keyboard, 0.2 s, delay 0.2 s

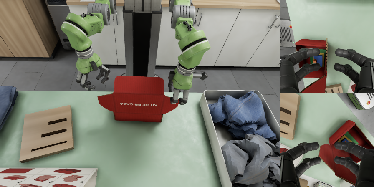R -175 567 502, 11 99 -10, 74 -2 67, 30, tips 18 -23 130, 18 23 131, -18 23 131, -18 -23 131. L 159 567 442, -5 100 0, 1 0 -100, 30, tips 18 23 131, 18 -23 130, -18 -23 130, -18 23 131. Base. Camera 1590, 2 78 62, 100 -3 0

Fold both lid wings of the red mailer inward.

R> d11 f3 s17 q17 j2
